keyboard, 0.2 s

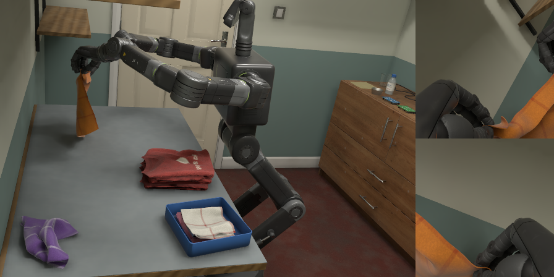R -428 546 1752, -17 88 -45, -91 -31 -26, 0, tips 15 41 125, 22 50 126, 5 50 125, -13 47 122, -28 49 109. L -389 467 1546, -39 89 25, 74 46 -49, 0, tips 14 -48 123, 20 -58 124, 4 -57 126, -13 -52 122, -28 -54 109. Base. Camera 784, 5 40 92, 99 -13 0

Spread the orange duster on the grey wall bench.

R> a10 r9 w4 i4 j2 L> a8 f7 s1 k1 l1
